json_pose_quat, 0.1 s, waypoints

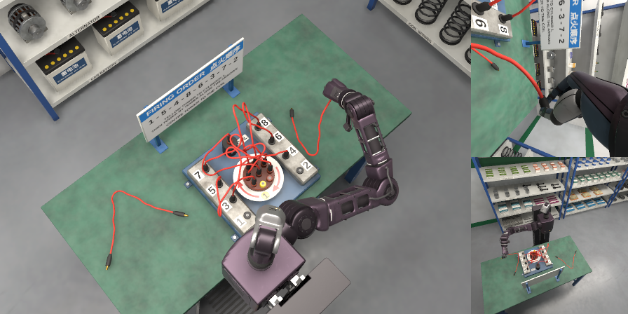R 308 -594 284, 22 -61 -77, 94 34 0, 3, tips 13 28 103, 13 50 104, 5 38 53, -9 35 47, -18 35 43. Base. Camera -81 213 1744, 27 -26 -93, -66 -75 1
{"arm": {"position": [0.308, -0.594, 0.284], "rotation": [0.280, 0.539, 0.770, -0.197], "gripper": 0.003, "thumb": [0.013, 0.028, 0.103], "index": [0.013, 0.050, 0.104], "middle": [0.005, 0.038, 0.053], "ring": [-0.009, 0.035, 0.047], "little": [-0.018, 0.035, 0.043]}, "base": [0.000, 0.000, 0.000]}

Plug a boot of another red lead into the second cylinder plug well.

{"arm": {"position": [0.307, -0.590, 0.287], "rotation": [0.282, 0.540, 0.769, -0.194], "gripper": 0.000, "thumb": [0.016, 0.053, 0.092], "index": [0.018, 0.027, 0.093], "middle": [0.005, 0.037, 0.053]}, "base": [-0.010, 0.013, 0.000]}
